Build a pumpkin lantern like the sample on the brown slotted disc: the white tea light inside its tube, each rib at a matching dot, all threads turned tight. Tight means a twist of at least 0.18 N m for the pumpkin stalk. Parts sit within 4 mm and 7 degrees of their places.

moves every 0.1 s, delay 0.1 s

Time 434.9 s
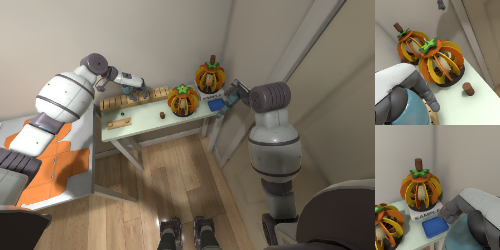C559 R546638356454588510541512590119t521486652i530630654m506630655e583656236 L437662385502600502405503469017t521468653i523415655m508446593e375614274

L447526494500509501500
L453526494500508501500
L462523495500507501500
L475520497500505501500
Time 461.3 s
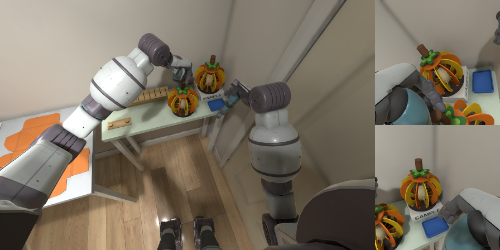C559 R546638356454588510541512590119t521486652i530630654m506630655e583656236 L498639390498600501428500431017t522461653i534423654m509423653e400616297

L500504502499547499500
L500503501499539499500
L500503501499529499500t501490498i499505499m500504499
L500503501499517500500t500498500i500501500m500501500
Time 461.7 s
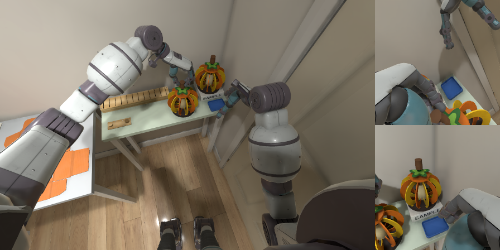C559 R546638356454588510541512590119t521486652i530630654m506630655e583656236 L497639391500600502401500488017t522461653i534423654m509423653e402607305

L500503501499509500500t500501500i500499500m500499500
L501503500
Lt500500499i500499500m500499500
Lt500500499i500499500m500499500
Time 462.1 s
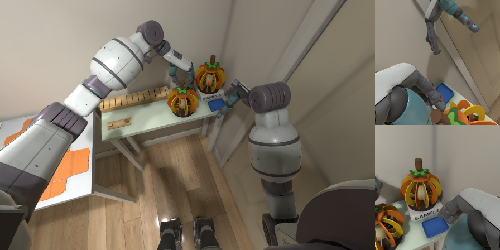C559 R545638356454588510541512590119t521486652i530630654m506630655e583656236 L497639391500600501400500505021t522463653i534422655m509422654e405605308

L500500500t500503500i500496500m500496500
Lm500495500
Lt500503500m500497500
Li500498500
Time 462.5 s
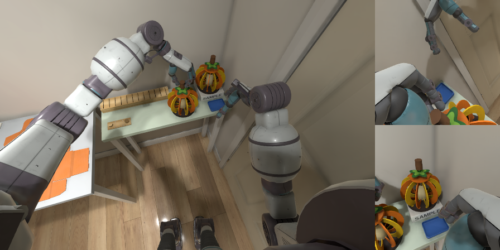C559 R545638356454588510541511590119t521486652i530630654m506630655e583656236 L498639391500600501400500505026t522465653i534419654m509419654e405605308

Lm500499500
L500500500500494501500
L500497499499480501500t500501501m500499501
L499496499499466501500
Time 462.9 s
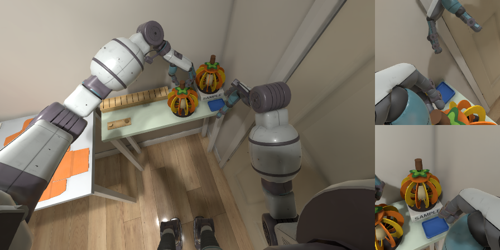C559 R545638356454588510541512590119t521486652i530630654m506630655e583656236 L498639390499600501400499499030t522467653i534417655m509417654e405605308

L499497499500458500500
L500499499501454500500e489520476
L501500499502453500500
L501501500502453500500
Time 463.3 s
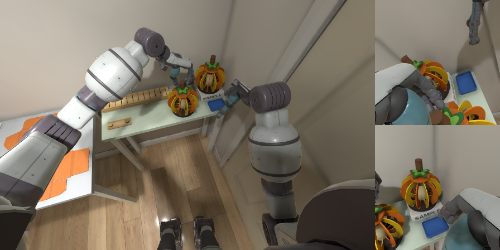C559 R546638356454588510541512590119t521486652i530630654m506630655e583656236 L498638390499600499419499442031t522468653i534417655m509416655e399611300

L501500500501452500500
L501501500501450501500
L501500500501448501500
L501500500501449501500t500498500i499501500m500502500
